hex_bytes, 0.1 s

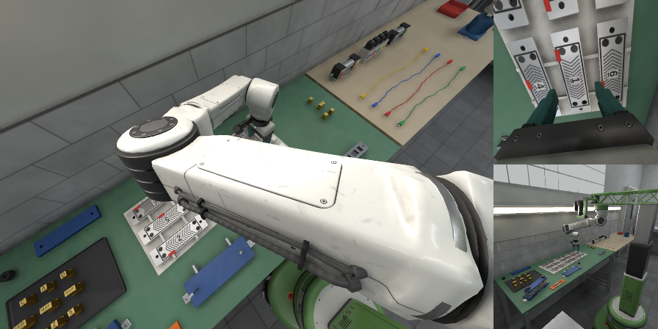R 46 566 363, 0 100 0, -67 0 74, 70. Base. Head -37 66. Camera 1490, 0 91 41, 100 0 0

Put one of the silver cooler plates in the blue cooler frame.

8147F984A8008007F2416800800800800800
